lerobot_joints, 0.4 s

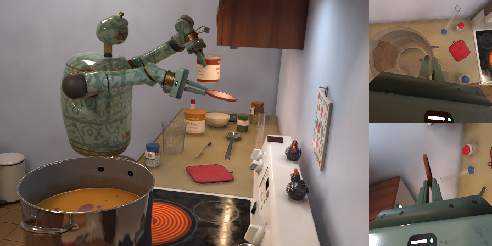R joints 122 70 -104 122 53 -51 -9, 577 -279 361, 95 19 -26, -25 -5 -97, 9. L joints 127 30 -82 97 -124 111 17, 506 98 417, 54 -11 -83, -26 -96 -4, 8. Torso joints 370. Base. Camera 850 -1706 635, -23 94 -27, 97 24 4
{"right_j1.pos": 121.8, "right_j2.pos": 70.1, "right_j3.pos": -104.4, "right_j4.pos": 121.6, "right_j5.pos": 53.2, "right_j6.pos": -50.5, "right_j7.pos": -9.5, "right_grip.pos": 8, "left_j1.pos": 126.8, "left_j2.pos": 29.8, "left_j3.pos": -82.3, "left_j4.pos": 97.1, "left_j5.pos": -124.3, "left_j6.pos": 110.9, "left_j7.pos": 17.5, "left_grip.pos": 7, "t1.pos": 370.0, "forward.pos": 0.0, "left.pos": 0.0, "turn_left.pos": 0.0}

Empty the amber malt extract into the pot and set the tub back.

{"right_j1.pos": 121.7, "right_j2.pos": 70.3, "right_j3.pos": -104.4, "right_j4.pos": 121.6, "right_j5.pos": 53.2, "right_j6.pos": -50.3, "right_j7.pos": -9.7, "right_grip.pos": 0, "left_j1.pos": 127.6, "left_j2.pos": 29.2, "left_j3.pos": -82.8, "left_j4.pos": 96.7, "left_j5.pos": -124.4, "left_j6.pos": 111.5, "left_j7.pos": 17.0, "left_grip.pos": 0, "t1.pos": 370.0, "forward.pos": -0.2, "left.pos": -0.8, "turn_left.pos": 0.0}
